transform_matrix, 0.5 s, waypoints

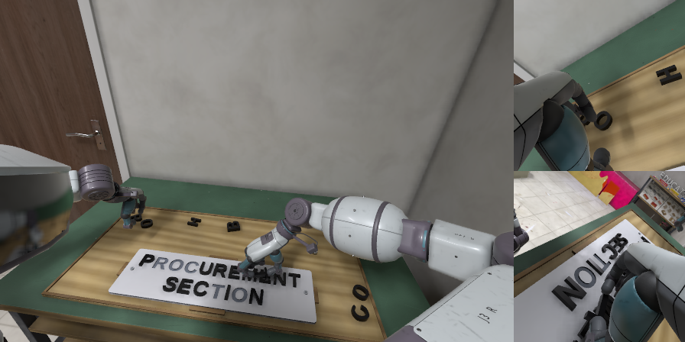R 537 -254 58, 1 0 -100, -12 99 0, 24, tips 24 28 133, 25 88 135, 9 55 79. L 723 204 115, 0 0 -100, -100 -1 0, 28, tips 24 -24 134, 25 -92 136, 9 -54 93. Base. Camera 28 -204 689, 89 -4 -46, -2 -100 5
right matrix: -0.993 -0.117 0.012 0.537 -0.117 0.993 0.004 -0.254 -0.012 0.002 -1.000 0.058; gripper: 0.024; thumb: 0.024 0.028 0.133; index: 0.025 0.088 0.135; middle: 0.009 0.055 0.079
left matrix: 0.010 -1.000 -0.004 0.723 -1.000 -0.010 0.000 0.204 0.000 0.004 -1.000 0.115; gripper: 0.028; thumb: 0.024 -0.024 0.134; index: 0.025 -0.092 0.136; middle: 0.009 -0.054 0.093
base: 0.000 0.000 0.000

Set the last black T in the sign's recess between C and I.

right matrix: -0.615 -0.789 -0.002 0.516 -0.789 0.615 0.005 -0.171 -0.003 0.004 -1.000 0.052; gripper: 0.008; thumb: 0.025 0.033 0.132; index: 0.026 0.083 0.133; middle: 0.009 0.056 0.079
left matrix: 0.010 -1.000 -0.004 0.723 -1.000 -0.010 -0.002 0.205 0.002 0.004 -1.000 0.116; gripper: 0.029; index: 0.024 -0.091 0.135
